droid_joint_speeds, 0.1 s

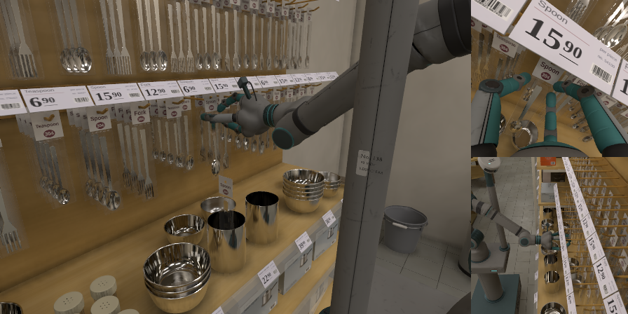R joints -78 -23 50 99 -23 -34 109, 169 684 414, -1 100 -8, 100 1 0, 39, tips 0 -53 182, 15 11 180, -12 11 179. Camera -432 88 552, 71 63 -31, 66 -75 -1

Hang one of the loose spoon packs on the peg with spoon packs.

[0.01, 0.02, -0.10, 0.00, -0.19, 0.25, 0.18, 0.87, 0.000, 0.000, 0.000, 0.000, 0.000, 0.000, 0.000, 0.000, 0.000]
